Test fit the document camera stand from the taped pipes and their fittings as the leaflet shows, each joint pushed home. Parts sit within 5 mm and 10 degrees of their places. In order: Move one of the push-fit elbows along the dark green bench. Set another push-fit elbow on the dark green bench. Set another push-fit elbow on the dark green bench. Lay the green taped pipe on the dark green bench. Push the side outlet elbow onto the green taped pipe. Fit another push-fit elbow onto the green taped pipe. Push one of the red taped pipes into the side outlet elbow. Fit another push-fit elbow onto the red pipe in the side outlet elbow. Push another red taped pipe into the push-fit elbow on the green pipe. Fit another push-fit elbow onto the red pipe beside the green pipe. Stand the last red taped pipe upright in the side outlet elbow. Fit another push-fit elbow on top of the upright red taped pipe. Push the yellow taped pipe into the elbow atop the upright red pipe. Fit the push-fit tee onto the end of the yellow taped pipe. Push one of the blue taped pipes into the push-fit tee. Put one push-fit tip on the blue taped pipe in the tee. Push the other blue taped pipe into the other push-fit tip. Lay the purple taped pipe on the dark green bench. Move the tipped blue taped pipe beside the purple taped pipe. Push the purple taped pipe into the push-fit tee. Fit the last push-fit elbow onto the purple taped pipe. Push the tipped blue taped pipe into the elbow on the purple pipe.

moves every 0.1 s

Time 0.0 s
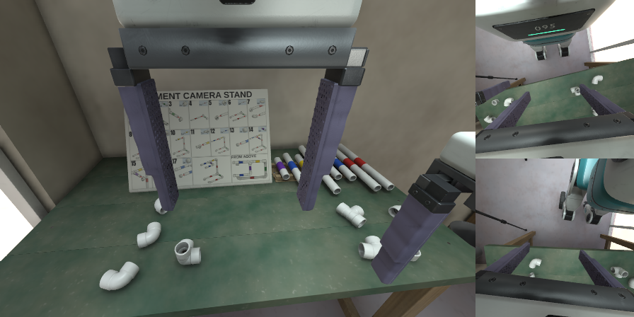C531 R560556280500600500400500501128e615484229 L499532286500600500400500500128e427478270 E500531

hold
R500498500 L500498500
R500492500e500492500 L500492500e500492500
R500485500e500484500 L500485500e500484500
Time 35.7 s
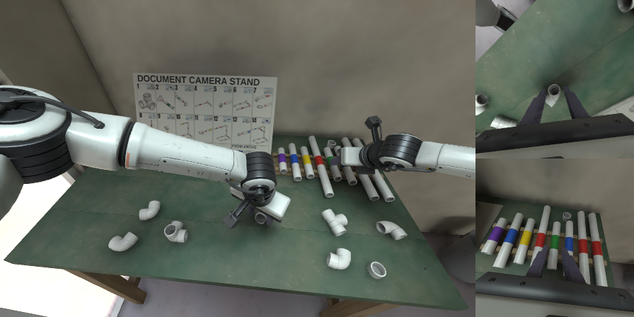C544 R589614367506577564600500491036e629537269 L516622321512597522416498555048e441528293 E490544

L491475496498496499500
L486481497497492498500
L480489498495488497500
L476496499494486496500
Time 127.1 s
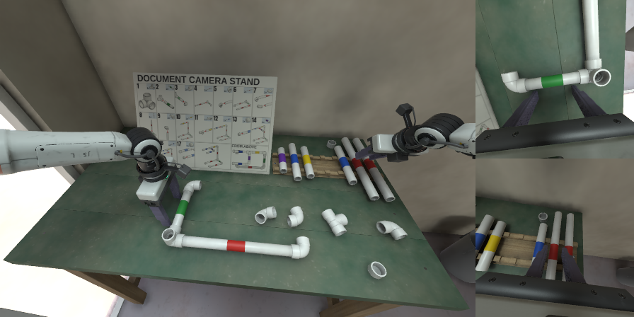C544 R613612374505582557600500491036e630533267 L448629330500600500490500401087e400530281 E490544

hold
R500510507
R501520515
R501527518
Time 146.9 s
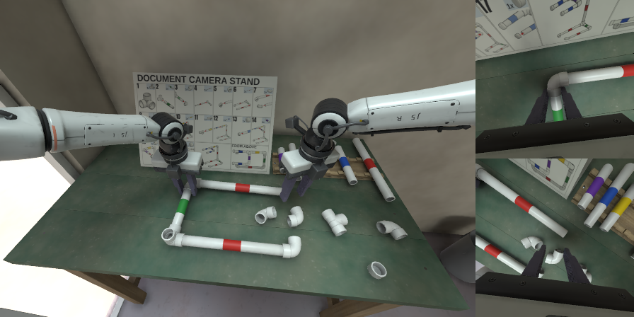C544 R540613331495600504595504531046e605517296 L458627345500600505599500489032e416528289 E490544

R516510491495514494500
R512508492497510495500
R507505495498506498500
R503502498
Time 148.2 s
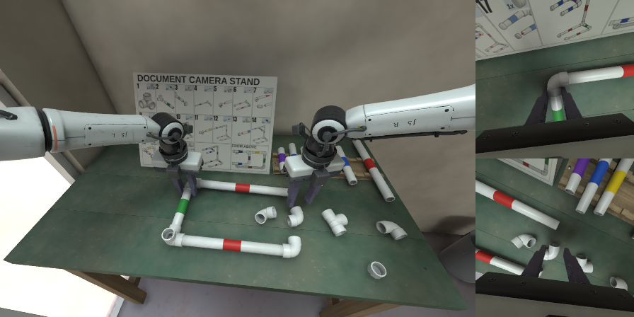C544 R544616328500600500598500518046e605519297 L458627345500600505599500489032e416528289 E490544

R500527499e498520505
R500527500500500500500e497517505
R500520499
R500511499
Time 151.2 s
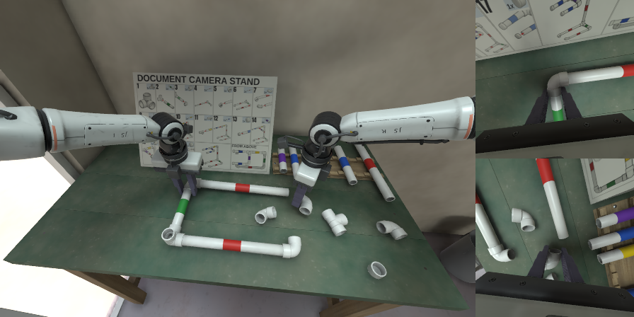C544 R547623335499600500550500587032e605525298 L458627345500600505599501489032e416528289 E490544

R502503506501482500500
R502505506500482501500
R502506508500482501500
R502508513501483500500
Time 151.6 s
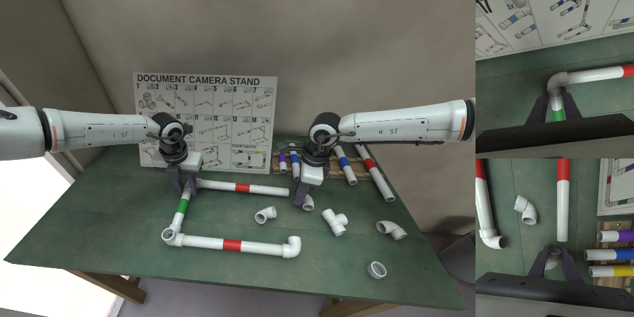C544 R548625339498600500524500597032e605527298 L458627345500600505599501489032e416528289 E490544

R501510516501485500500
R494507512500491500500
R489502505500497500500e489499507
R491500501e492498505
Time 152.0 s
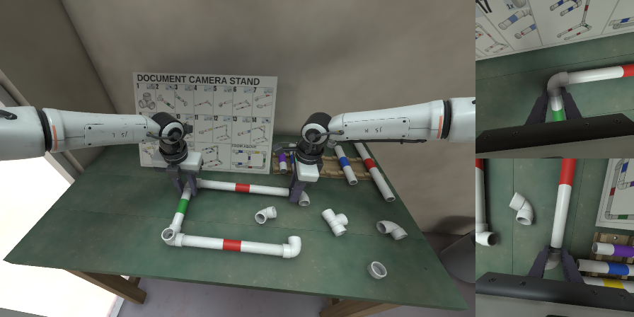C544 R545628343499600500512500599032e601529301 L458627345500600505599501489032e416528289 E490544

Re498498501
hold
hold
hold
hold
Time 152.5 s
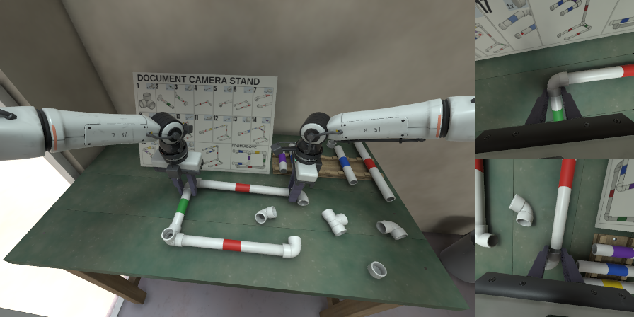C544 R545628343498600501512500599032e600528302 L458627345500600505599501489032e416528289 E490544

hold
R497500501
R494499501500499500500
R493499501
R492500501
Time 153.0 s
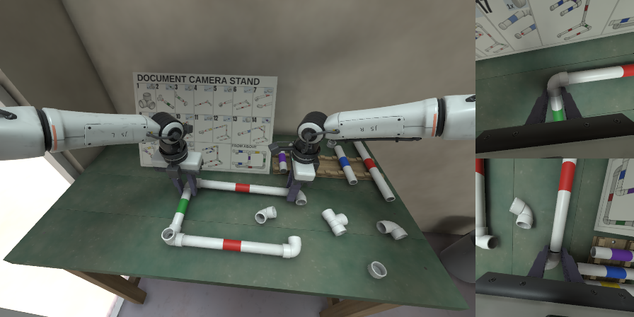C544 R543627343498600501512500599032e598528302 L458627345500600505599501489032e416528289 E490544

R492500501
R492500501
R493499501
R494499500
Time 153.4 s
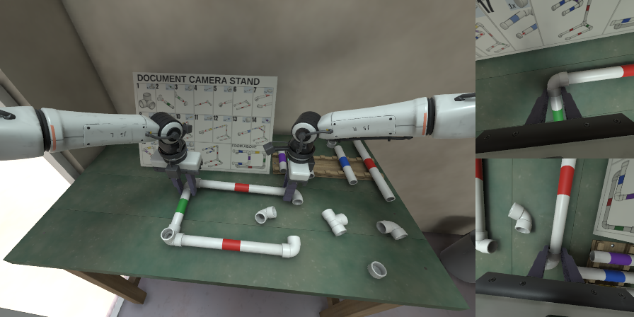C544 R540628344500600500512500599032e596528304 L458627345500600505599501489032e415528288 E490544

hold
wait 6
R496499500500500502514
R497499500
hold
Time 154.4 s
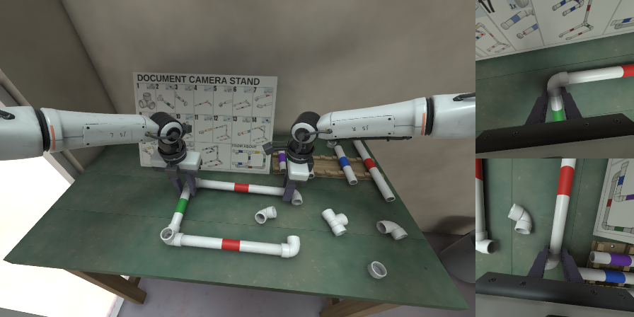C544 R540628344499600500512500599036e596529304 L457627346500600505599501489032e415528288 E490544

R497499500500499501500
hold
hold
R501500500
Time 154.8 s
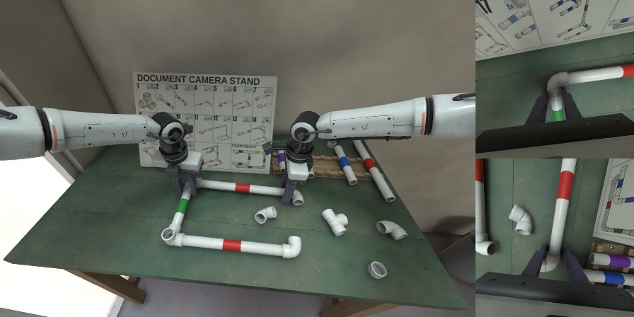C544 R539628344499600500512500599046e596529304 L458627345500600505599501489032e416528289 E490544

R502500500
R502500500 L500500500500500499500
L500502500498500499500
R501500500 L500503500497500500500
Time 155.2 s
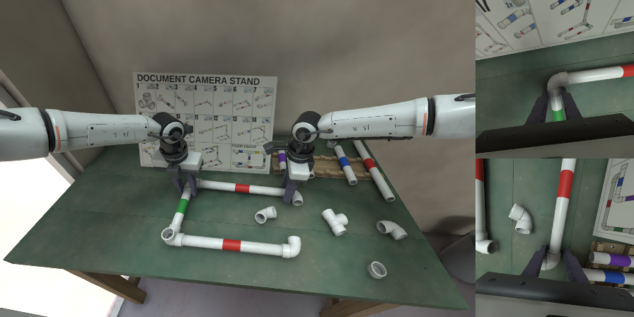C544 R540628344498600500512500599046e596529304 L458628345500600503599501489032e416529289 E490544

L501504500497500500500
R500498500 L501503499498500499524
R500493500
R500485500
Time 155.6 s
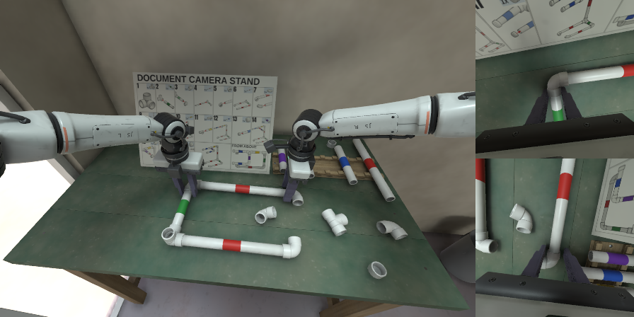C544 R540626344498600500512500599046e597528303 L458629345500600501599500489038e418530289 E490544

R501476500
R505473502501503501500
R510477503502506502500
R517485506503509502490 L500500500
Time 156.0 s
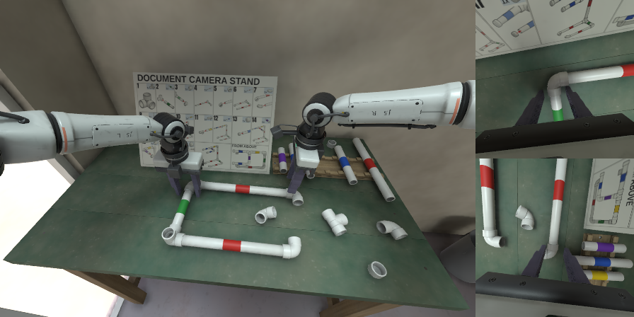C544 R543615345496600503518498598046e601524300 L458629345500600501599500489056e418530289 E490544

R525493509504512503500
R529498510504515504500 L500497500
R530499510505516505500e523500481 L500491500
R530499511506516504500 L499483500
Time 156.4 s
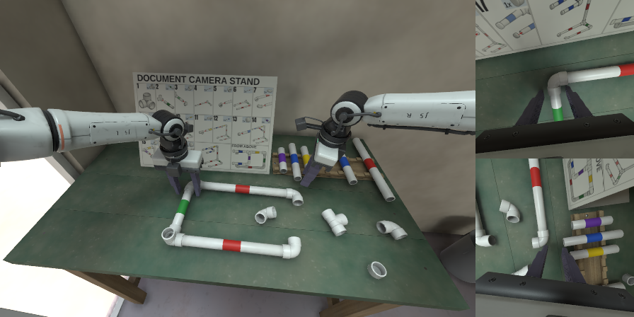C544 R556614350492599512540493591036e611524292 L458626345501600501599500489056e417529289 E490544

R531500511506516504500 L499475499500502501500
R531500511505516504500 L499477498499506501530
R531500511505516504500 L498485497499511500500
R531499512506516504500 L496494495500516500500
